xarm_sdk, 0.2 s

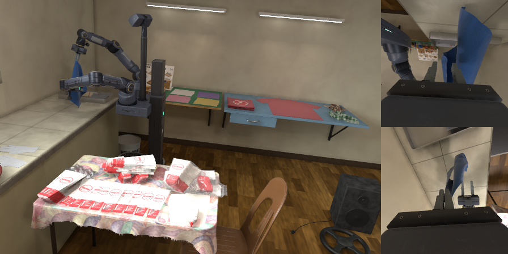R 504 120 399, 25 7 -97, -96 17 -24, 2. L 448 208 182, -4 -93 -37, 100 -4 0, 36. Base. Camera -668 2417 823, 7 -93 -36, -99 -11 8
right.set_servo_cartesian([503.9, 120.2, 399.3, -166.1, 6.2, -98.8])
right.set_gripper_position(13)
left.set_servo_cartesian([448.0, 208.4, 182.2, -179.5, 68.2, 88.0])
left.set_gripper_position(280)
base.move(0.0, 0.0, 0.0)

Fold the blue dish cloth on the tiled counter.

right.set_servo_cartesian([503.8, 120.2, 399.5, -166.2, 6.2, -98.7])
right.set_gripper_position(1)
left.set_servo_cartesian([446.4, 190.4, 176.3, -179.5, 68.2, 88.0])
left.set_gripper_position(234)
